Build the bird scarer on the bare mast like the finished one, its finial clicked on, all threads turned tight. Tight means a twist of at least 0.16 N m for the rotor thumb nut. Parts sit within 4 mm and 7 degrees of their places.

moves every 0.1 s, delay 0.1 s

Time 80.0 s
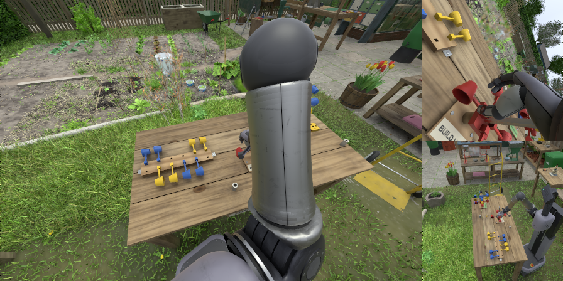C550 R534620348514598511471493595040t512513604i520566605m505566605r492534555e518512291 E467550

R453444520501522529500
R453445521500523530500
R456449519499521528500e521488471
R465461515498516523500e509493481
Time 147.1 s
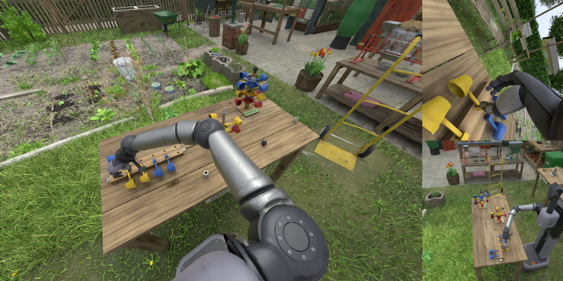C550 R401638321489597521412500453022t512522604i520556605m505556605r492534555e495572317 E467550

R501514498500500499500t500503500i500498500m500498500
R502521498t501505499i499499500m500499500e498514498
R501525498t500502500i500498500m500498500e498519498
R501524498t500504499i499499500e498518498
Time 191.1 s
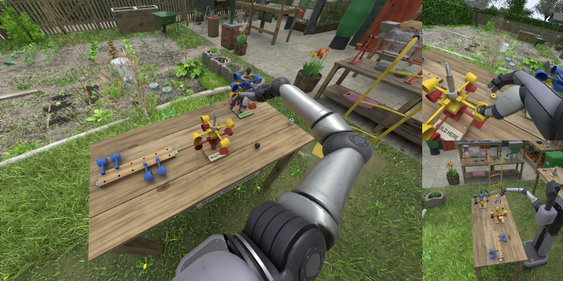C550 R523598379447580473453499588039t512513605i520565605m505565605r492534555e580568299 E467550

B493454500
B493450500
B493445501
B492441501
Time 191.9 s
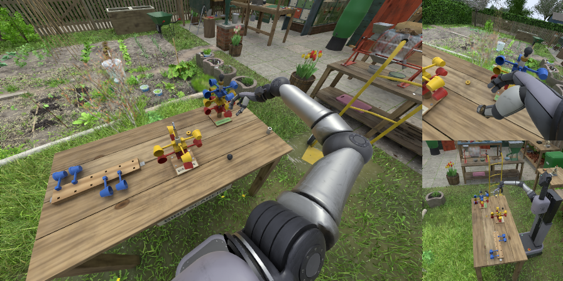C550 R523598379447580473453499588039t512513605i520565605m505565605r492534555e580568299 E467550

B490427501
B490426501
B489425501
B489424501
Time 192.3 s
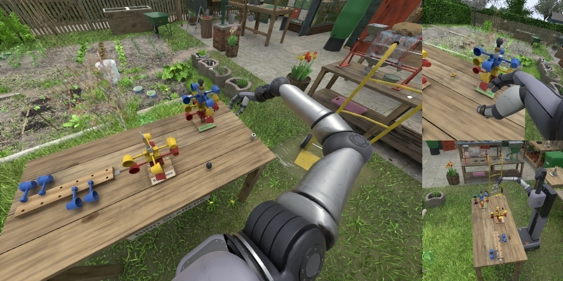C550 R523598378447580473453499588039t512513605i520565605m505565605r492534555e580568299 E467550

B489424501
B490424500
B489425501
B490426501
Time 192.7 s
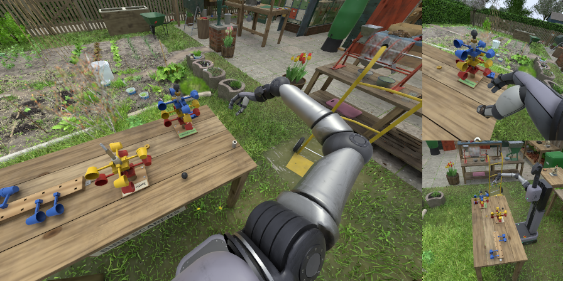C550 R523598378447580473453499588039t512513605i520565605m505565605r492534555e580568299 E467550

B490428501
R499499499 B490430501
B490433501
B491436501
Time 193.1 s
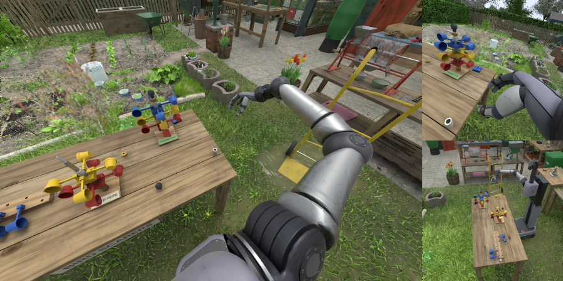C550 R523598378447580473453499588039t512513605i520565605m505565605r492534555e579568299 E467550

B492439500
B492442501
B493446501
B493451501
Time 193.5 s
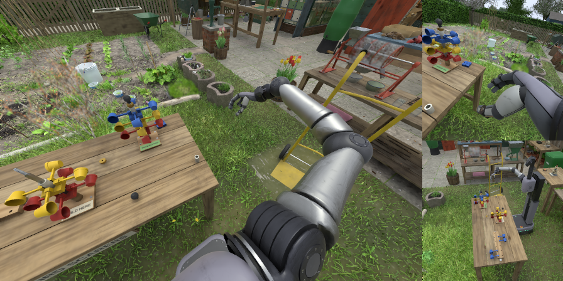C550 R523598378447580473453499588039t512513605i520565605m505565605r492534555e579568299 E467550

B494456500
B494461500
B495466500
B496471501
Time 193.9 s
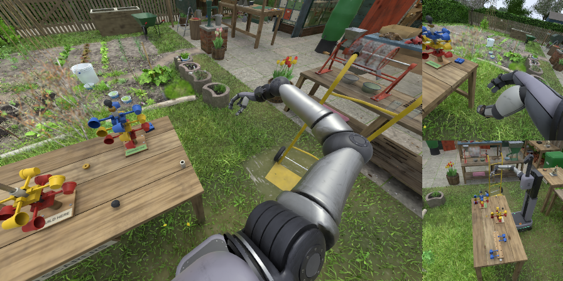C550 R523598378447580473453499588039t512513605i520565605m505565605r492534555e578568298 E467550

B497476501
B498482500
B498488500
B499494500
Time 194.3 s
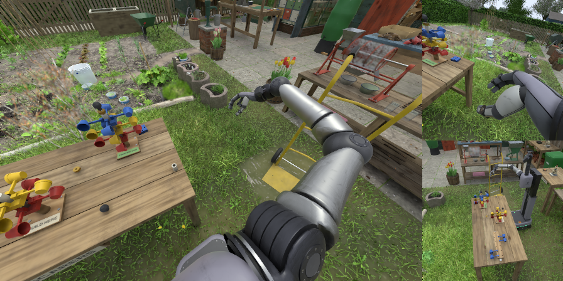C550 R523598378447580473453499588039t512513605i520565605m505565605r492534555e579568299 E467550

hold
hold
hold
hold
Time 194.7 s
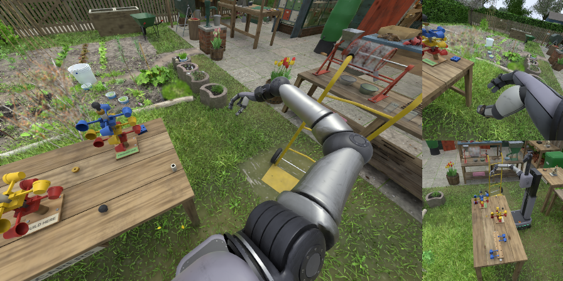C550 R523598379447580473453499588039t512513605i520565605m505565605r492534555e580568299 E467550

hold
B500498502
B501494508
B502487516
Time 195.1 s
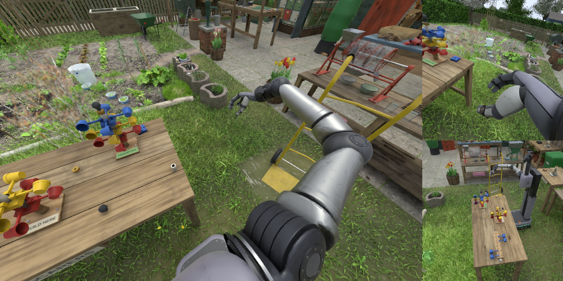C550 R523598379447580473453499588039t512513605i520565605m505565605r492534555e580568300 E467550

B503479524
B504472532
B506467540
B507461547
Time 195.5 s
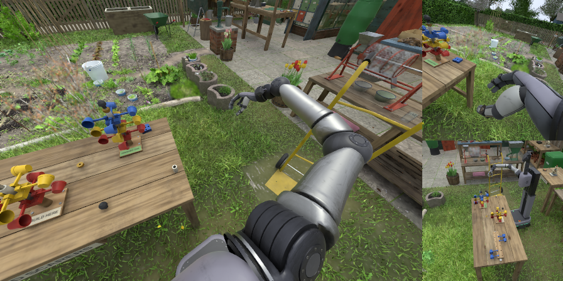C550 R523598379447580473453499589039t512513605i520565605m505565605r492534555e579568300 E467550

B509456554
B510451560
B511446566
B512441571
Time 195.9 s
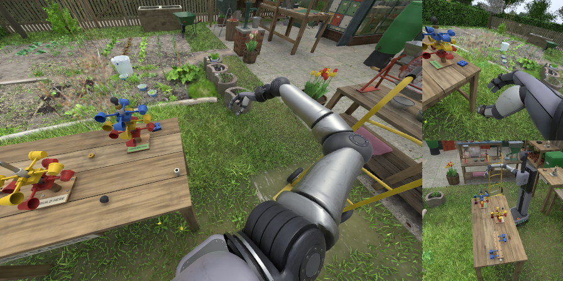C550 R523598379447580473453499588039t512513605i520565605m505565605r492534555e580568300 E467550

B513438575
B514436579
B514433582
B515431584
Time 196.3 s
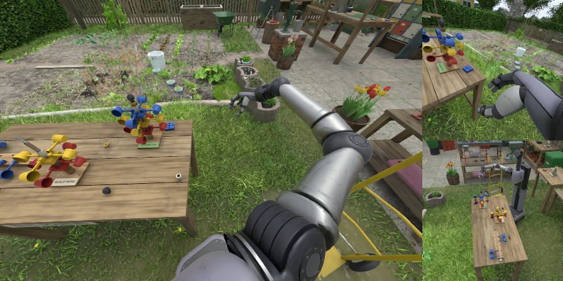C550 R523598379447580473453499588039t512513605i520565605m505565605r492534555e579568295 E467550

B515430585
B516430586
B516430586
B515430585
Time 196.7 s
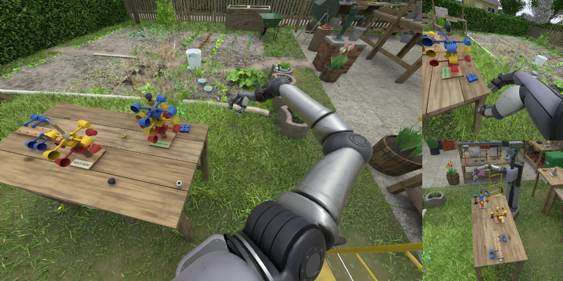C550 R523598379447580473453499588039t512513605i520565605m505565605r492534555e579568299 E467550

B514432583
B514434581
B514437577
B513440573
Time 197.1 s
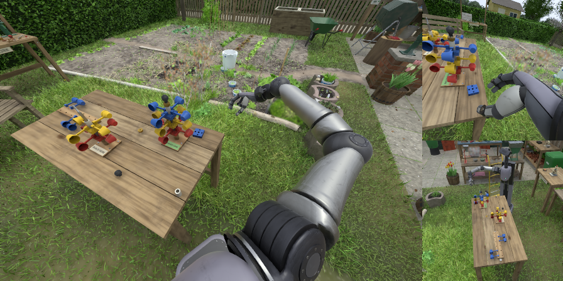C550 R523598379447580473453499588039t512513605i520565605m505565605r492534555e579568299 E467550

B512444568
B510448563
B509453557
B508459551
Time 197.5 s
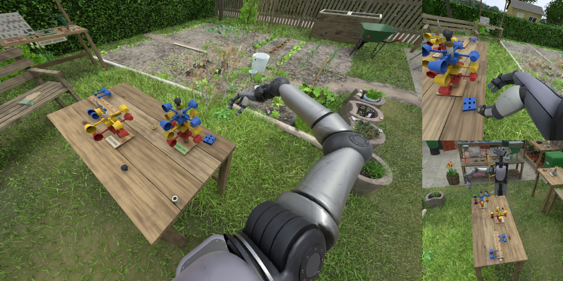C550 R523598378447580473453499588039t512513605i520565605m505565605r492534555e579568299 E467550

B507465544
B505471536
B503477528
B502483520
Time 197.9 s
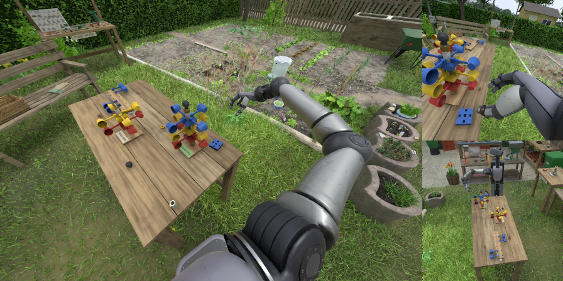C550 R523598378447580473453499588039t512513605i520565605m505565605r492534555e579568299 E467550

B501490512
hold
hold
hold
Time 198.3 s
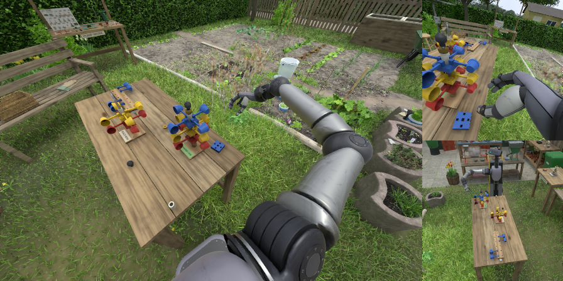C550 R523598378447580473453499588039t512513605i520565605m505565605r492534555e579568299 E467550

hold
hold
hold
hold
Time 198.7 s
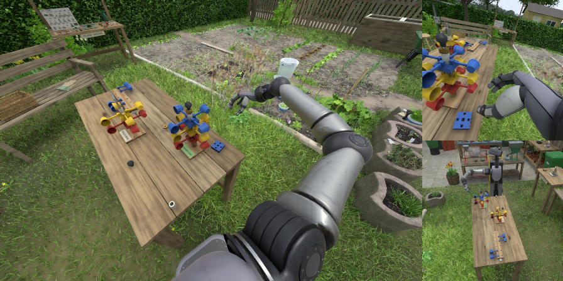C550 R523598379447580473453499588039t512513605i520565605m505565605r492534555e579568299 E467550

R497506499501498499500t500499499i500502500m500502500
R495516500502495498500t500491499i500510500m500510500
R490535501503489497500t500482500i500518500m500518500
R484552501504483495500i500516500m500516500
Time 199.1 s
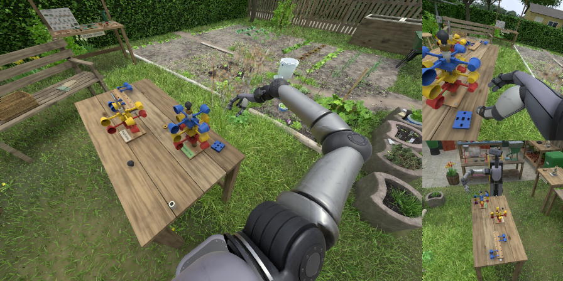C550 R522602379449581472449498586056t512506604i520574605m505574605r492534555e578567301 E467550

R479568502504477494500
R477577502504474493500
R476579500503476494500
R476575495503479496500
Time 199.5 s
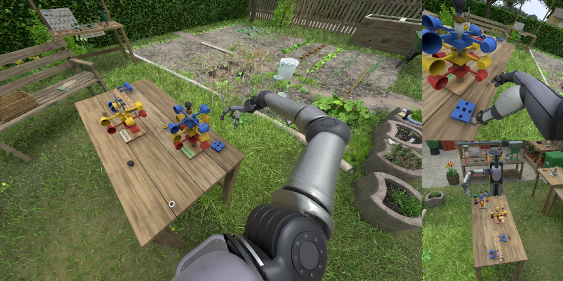C550 R517624379463585464429500571076t512495605i520583605m505583605r492534555e566565311 E467550

R478566488502486498500
R481556483
R485543482
R488532484
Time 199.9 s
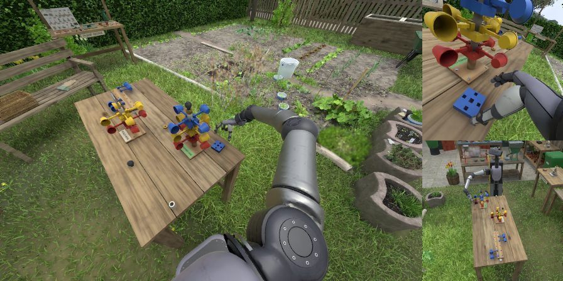C550 R510643375469587461421500562076t512495605i520583605m505583605r492534555e558571316 E467550

R493520489
R496510494
hold
hold
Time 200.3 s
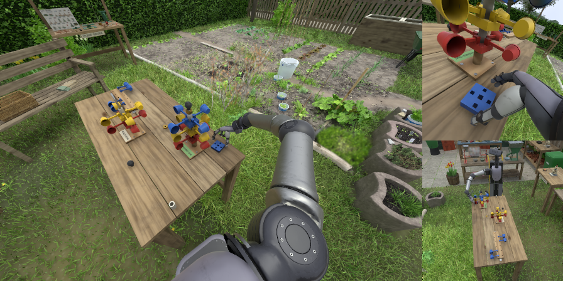C550 R509648373469587461421500562076t512495605i520583605m505583605r492534555e558573316 E467550

hold
R497504497t500503500i500497500m500497500
R495509495t500504501
R493514492t500502500
R493515492t500503500i500498500m500498500
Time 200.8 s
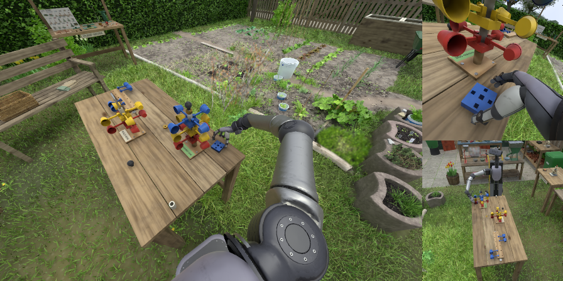C550 R508650372469587461421500562071t513498605i520580605m505581605r492534555e557574317 E467550

R495511494t500509501i499495501m500496500r500501498
R497506496t500499500i500499500m500499500r500500501
Rt500498499i500501500m500501500r500500501
Rt500499499i500497500m500496500
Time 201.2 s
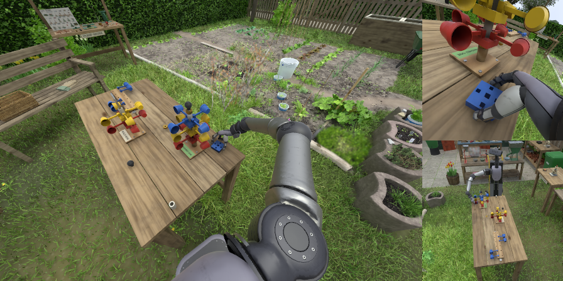C550 R507654371469587461421500562064t513501606i520578606m505579605r492534555e557575317 E467550

Rm500495500
Rt500504500
Rt500504500i500496500m500495500
Rt500504500m500495500
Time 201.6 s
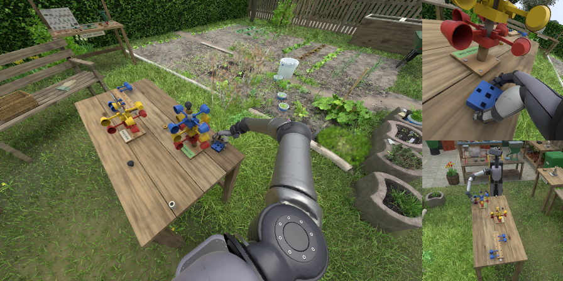C550 R506654371469587461421500562060t513502605i520575606m505574605r492534555e557575317 E467550

Rt500504500i500497500m500495500
Rt500499500i500496500m500501500
Rm500501500
Rt500504500i500500499m500498500
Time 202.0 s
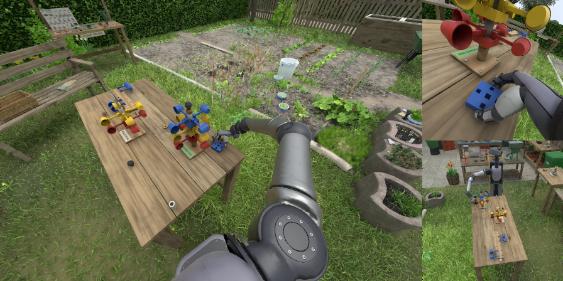C550 R506654371469587461421500562057t513502605i520571606m505573605r492534555e557575317 E467550

Rt500511500i500498500m500495500r500500498
Rt501517499i500496500m500492499
Ri500494500r500500497
R499498499t501515499i499492499m500491498
R499494499r500500498
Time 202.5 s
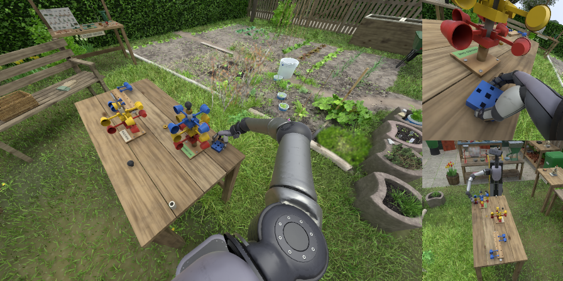C550 R506654371469587461421500562053t513506604i520571605m505571605r492534552e557575317 E467550

R500488499i499492500r500500498
R500478499r500500498
R500471499
R500470499r500500498
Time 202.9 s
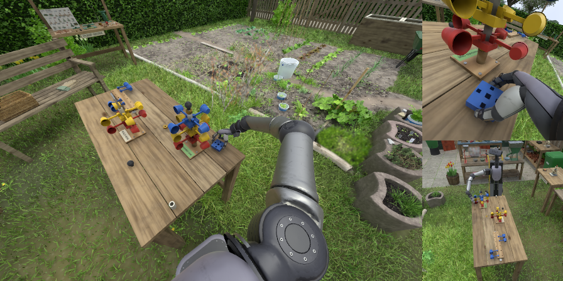C550 R506649371469587461421500562053t513505604i520571605m505571605r492534551e559572316 E467550

R500475499
R499484499
R499491499r500501498
hold
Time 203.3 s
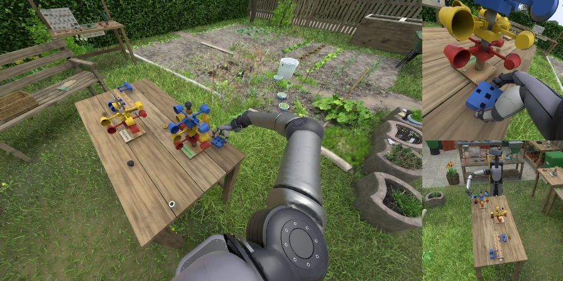C550 R506643371469587461421500562053t513505604i520571605m505571605r492534549e561569315 E467550

hold
hold
R500491499r500501499
R500480499
R503461499500501500500e515487490
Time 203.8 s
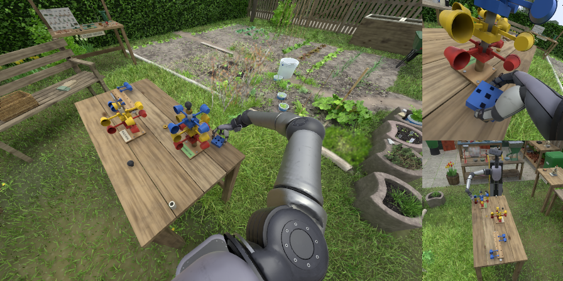C550 R506642371469587461421500562053t513505604i520571605m505571605r492535547e562568314 E467550

R505443498e522484484
R506428497499501499500
R505419497499501499500
R503414498
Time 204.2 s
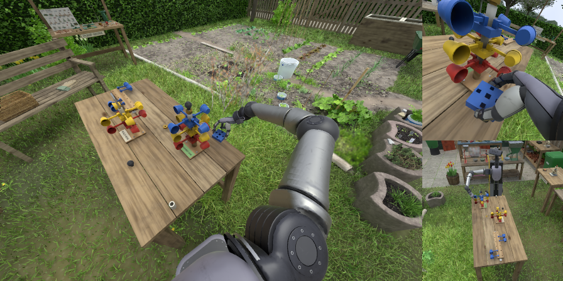C550 R508625371469587461422500563053t513505604i520571605m505571605r492536547e568563309 E467550

R501413498
R498412499500500500500
R497413499
R495415499
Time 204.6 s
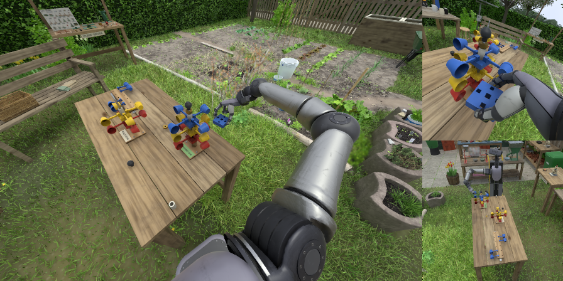C550 R508598370469587461422501563053t513505604i520571605m505571605r492536547e570556306 E467550

R494420499500499500500
R494435500
R495452500
R497472499
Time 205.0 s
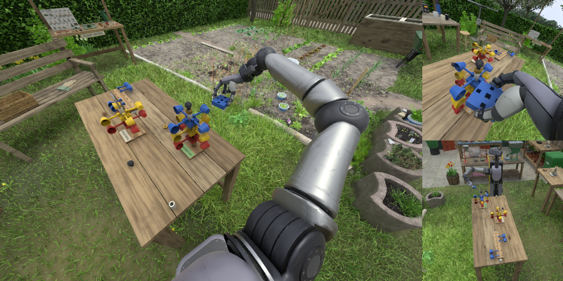C550 R507573371469587461422501562053t513505604i520571605m505571605r492536547e566548307 E467550

hold
hold
hold
hold
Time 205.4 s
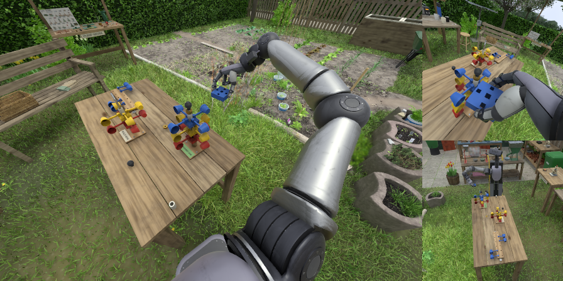C550 R506570371469587461422501562053t513505604i520571605m505571605r492536547e565546307 E467550

R499499499
hold
B500505497
B500513493
B500523487
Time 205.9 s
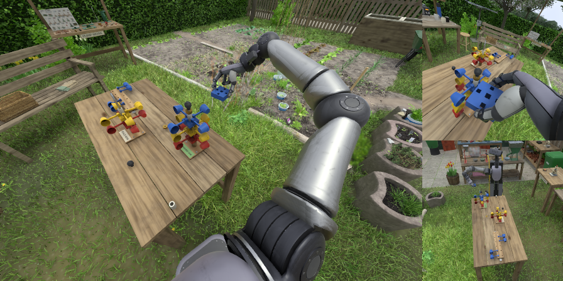C550 R506570370469586460422501562053t513505604i520571605m505571605r492536547e564546306 E467550

R497498497501500500500 B500532483
B500541478
R499499498 B501549473
B501556469
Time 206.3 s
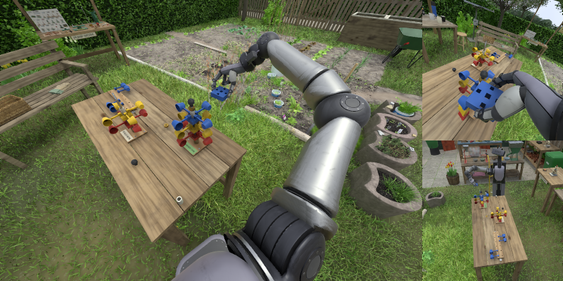C550 R506570371469587461422500562053t513505604i520571605m505571605r492536547e565546306 E467550

B501561466
Rt499515499i500493500m500492499 B501566464
B502569462
B502571461
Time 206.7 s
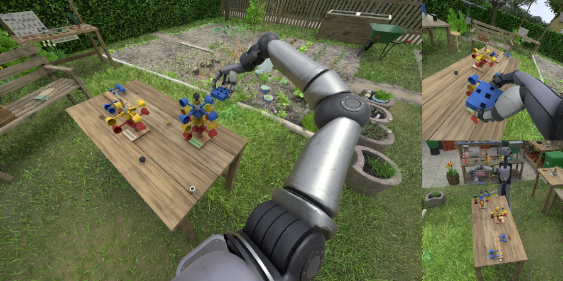C550 R506570371469587461422500562053t512505604i520571606m505571605r492536547e565546307 E467550

B502572461
B501571461
Rt502515499 B501569462
B501566464
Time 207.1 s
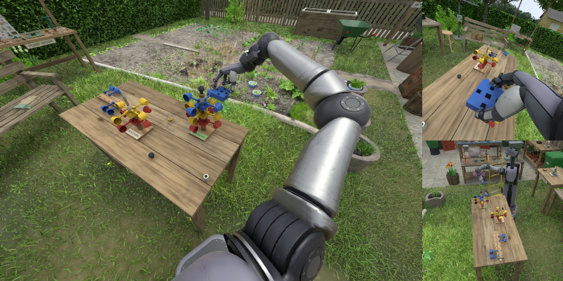C550 R507570371469587461422500562053t512505604i520571606m505571605r492536547e566546307 E467550

B502562466
B501555469
B501548473
B500541477
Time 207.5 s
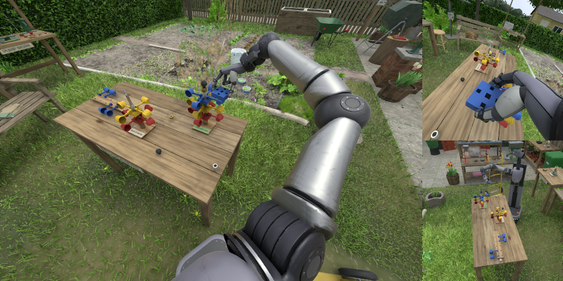C550 R507570371469587461422500562053t512505604i520571606m505571605r492536547e566547307 E467550

B500533482
B500524487
B500514492
hold
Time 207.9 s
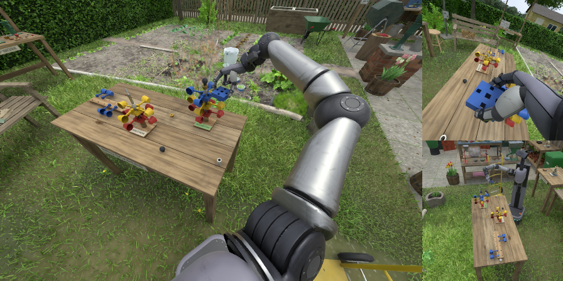C550 R507570371469587461422500562053t512505604i520571606m505571605r492536547e566547308 E467550

hold
hold
hold
hold
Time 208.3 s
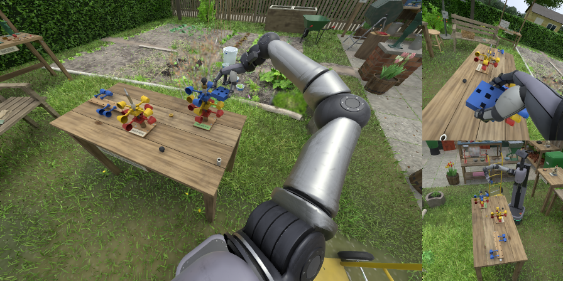C550 R507570371469587461422500562053t512505604i520571606m505571605r492536547e565546307 E467550

hold
hold
hold
B501502500
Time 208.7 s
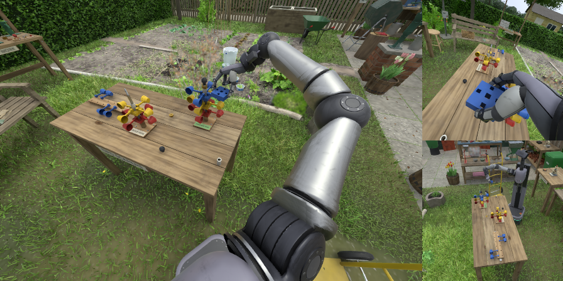C550 R506570371469587461422500562053t512505604i520571606m505571605r492536547e565546307 E467550

B506510502
B514523505
B521537508
B526546510
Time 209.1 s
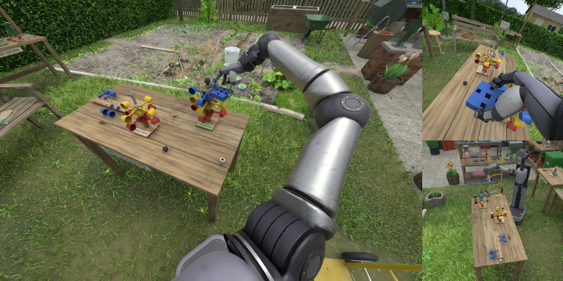C550 R506570370469587461422500562053t512505604i520571606m505571605r492536547e563546307 E467550

B528548511
B526545510
Rt502515499 B521537508
B514524505
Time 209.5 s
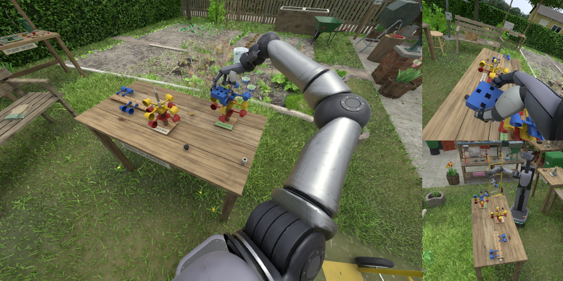C550 R507570371469587461422500562053t513505604i520571606m505571605r492536547e569546307 E467550

hold
hold
hold
hold
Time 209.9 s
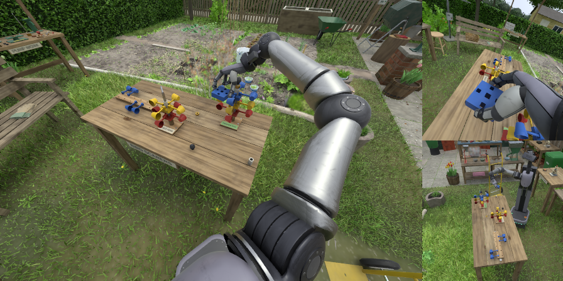C550 R507570371469587461422500562053t514505604i520571606m505571605r492536547e565547307 E467550

hold
hold
hold
hold
